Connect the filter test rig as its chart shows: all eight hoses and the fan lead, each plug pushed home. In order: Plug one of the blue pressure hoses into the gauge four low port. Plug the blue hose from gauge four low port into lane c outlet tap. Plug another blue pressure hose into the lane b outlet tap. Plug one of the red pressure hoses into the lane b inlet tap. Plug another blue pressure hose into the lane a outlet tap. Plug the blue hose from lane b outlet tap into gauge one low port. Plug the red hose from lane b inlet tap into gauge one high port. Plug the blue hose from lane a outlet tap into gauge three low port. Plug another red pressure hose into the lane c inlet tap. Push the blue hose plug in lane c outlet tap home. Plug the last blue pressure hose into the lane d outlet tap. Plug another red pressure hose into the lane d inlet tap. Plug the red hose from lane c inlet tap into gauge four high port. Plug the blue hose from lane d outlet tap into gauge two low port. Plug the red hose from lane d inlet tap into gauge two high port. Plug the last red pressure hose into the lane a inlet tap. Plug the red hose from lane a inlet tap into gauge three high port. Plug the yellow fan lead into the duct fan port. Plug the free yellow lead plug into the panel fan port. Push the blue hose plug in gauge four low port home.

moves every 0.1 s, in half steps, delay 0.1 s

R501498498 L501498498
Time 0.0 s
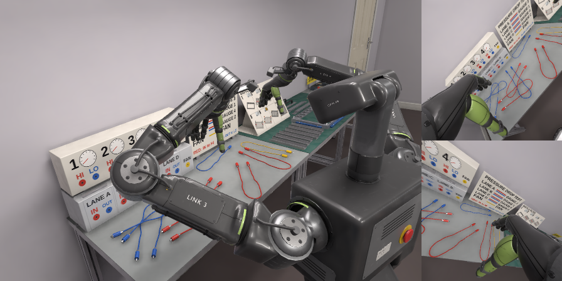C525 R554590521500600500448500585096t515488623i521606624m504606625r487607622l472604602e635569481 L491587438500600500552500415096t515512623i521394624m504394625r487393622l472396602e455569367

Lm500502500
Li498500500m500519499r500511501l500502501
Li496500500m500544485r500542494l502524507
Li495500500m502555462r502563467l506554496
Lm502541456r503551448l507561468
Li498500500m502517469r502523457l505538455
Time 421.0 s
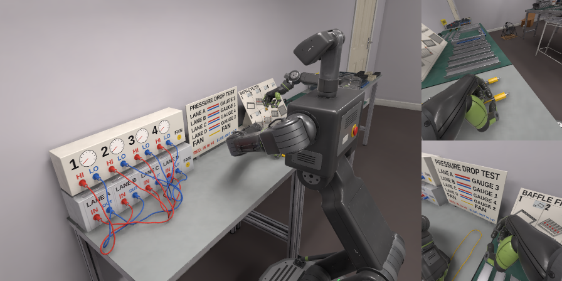C525 R576631636473586458415500553004t518533606i518561608m506543574r490540566l478539559e667594596 L581682583536589472438500421004t518467606i518439607m507456574r490460566l478461560e519625510

L512500489
L509498489
hold
hold
Lt500495500i501505500
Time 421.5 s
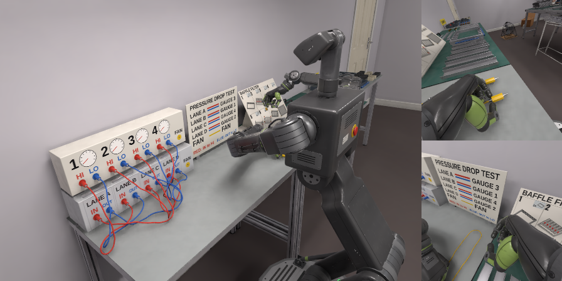C525 R576631635473586458415500553004t518533606i518561608m506543574r490540566l478539559e667594596 L583682582536589472438500421004t518467606i518439607m507456574r490460566l478461560e519625510

hold
Lt500499500i500499500
Lt500497498i500503498m500500499r500500499l500500499
Lt500493496i501507496m500500497r500500497l501500497
Lt501489494i502511494
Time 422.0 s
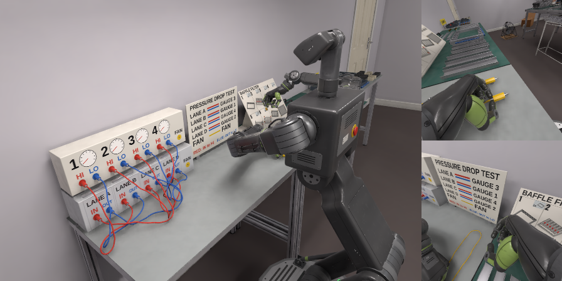C525 R576631636473586458415500553004t518533606i518561608m506543574r490540566l478539559e667594596 L583682582536589472438500421000t518463605i519443607m507456573r490460565l479461558e519625510

L500496497t501492496i502508496m500500497r500500497l501499497
L500484497t501496499i501504499m500500497r500500497l501500498
L500470497t500498499i500503499m500500497l500500498
L500460497t501497499m500500497r500500497l500500498
L499458496t500496498i500504498m500500497l500500498
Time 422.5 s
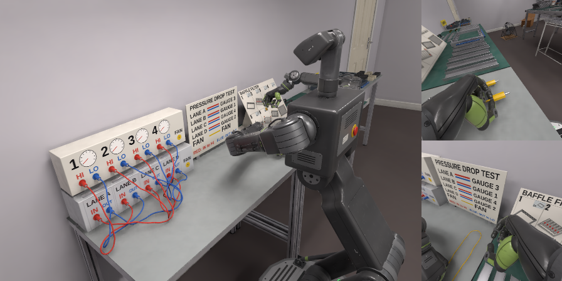C525 R576631636473586458415500553004t518533606i518561608m506543574r490540566l478539559e667594596 L583677582536589472438501421000t518462605i519444607m507456568r490460560l479460555e517623510

L500472497m500500497r500499497l500499498
L500488497
Lm500499497r500499498l500499498
hold
L499496496500498500500
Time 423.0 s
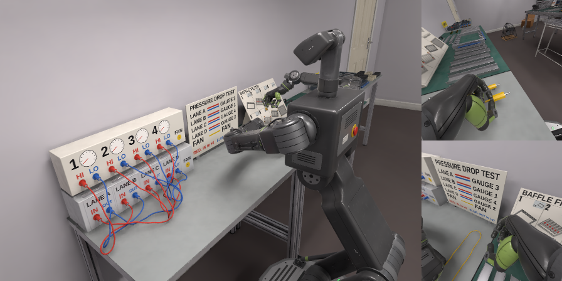C525 R576631636473586458415500553004t518533606i518561608m506543574r490540566l478539559e667594596 L582674582536589472438500421000t517462605i519444607m507456563r490459557l478459552e516621510

L489488491500486500500r499499499l500499499
L479476484500472500500
L464464476500456500500e432478463
L454456469499446501500t501495498i501505498r500498499e422460455
L447454465500442500500t501494497i501506497e428458453
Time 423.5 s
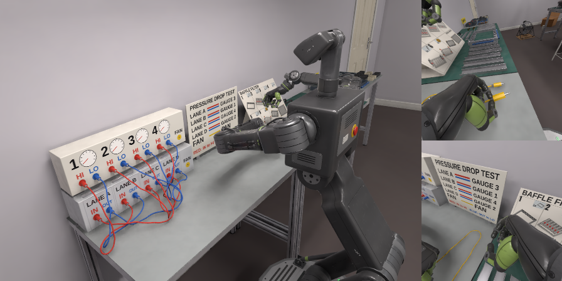C525 R576631635473586458415500553004t518533606i518561608m506543574r490540566l478539559e667594596 L575667578542589484465500406000t517462605i519444607m507455563r490458556l478458551e501615502

L446456466499440499500t501492497i501507497
L440460469499440499500t502491496i502508496
L434464468499442501500t502490495i502509495
L432468468499442501500t502489494i502511494
L430472467499442501500
